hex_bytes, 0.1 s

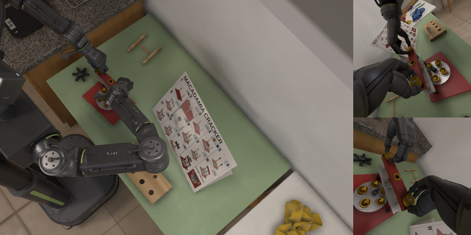R -164 1386 591, 0 100 0, 17 0 99, 18, tips 4 24 103, 21 55 105, 4 55 104, -8 36 47, -18 35 43. L -269 1385 691, 0 100 0, -87 0 50, 21, tips 15 -22 104, 20 -57 105, 5 -54 105, -8 -35 47, -18 -35 43. Base. Camera 1550, 4 94 33, 100 -4 0

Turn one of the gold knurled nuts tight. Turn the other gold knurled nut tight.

7FC7FB7FF8047F3980FCD8008008008008008008008008008008008008008008008008008007FE7FF97EEBA800800800800800800800800800800800800800800800800800800
